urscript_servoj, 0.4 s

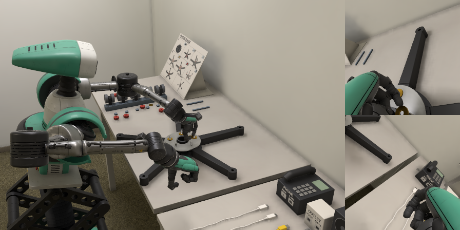R joints 65 135 -56 125 131 -46 -28, 354 -456 183, 0 0 -100, 96 27 0, 17, tips 16 24 106, 17 69 108, 6 44 75, -10 40 67, -19 34 62. L joints 98 5 -88 83 48 -106 113, 565 -44 80, 6 0 -100, -77 -64 -4, 9, tips 17 -30 107, 18 -63 108, 7 -45 65, -10 -42 58, -21 -41 52. Torso joints 165. Base. Camera -20 -1378 954, 31 83 -46, 93 -37 -3
servoj([1.1414, 2.3604, -0.9719, 2.1770, 2.2876, -0.8007, -0.4936]) # right
rq_move(209) # right
set_thumb([0.016, 0.024, 0.106]) # right
set_index([0.017, 0.069, 0.108]) # right
set_middle([0.006, 0.044, 0.075]) # right
set_ring([-0.010, 0.040, 0.067]) # right
set_little([-0.019, 0.034, 0.062]) # right
servoj([1.7073, 0.0846, -1.5355, 1.4468, 0.8337, -1.8530, 1.9670]) # left
rq_move(232) # left
set_thumb([0.017, -0.030, 0.107]) # left
set_index([0.018, -0.063, 0.108]) # left
set_middle([0.007, -0.045, 0.065]) # left
set_ring([-0.010, -0.042, 0.058]) # left
set_little([-0.021, -0.041, 0.052]) # left
set_torso([0.165])
set_base([0.000, 0.000, 0.0000])

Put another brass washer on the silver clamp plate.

servoj([1.1426, 2.3604, -0.9736, 2.1765, 2.2882, -0.8010, -0.4952]) # right
set_thumb([0.017, 0.024, 0.107]) # right
set_middle([0.006, 0.044, 0.074]) # right
servoj([1.6689, 0.1005, -1.5467, 1.4516, 0.8024, -1.8057, 1.9906]) # left
rq_move(255) # left
set_thumb([0.017, -0.033, 0.105]) # left
set_index([0.019, -0.057, 0.105]) # left
set_ring([-0.010, -0.042, 0.057]) # left
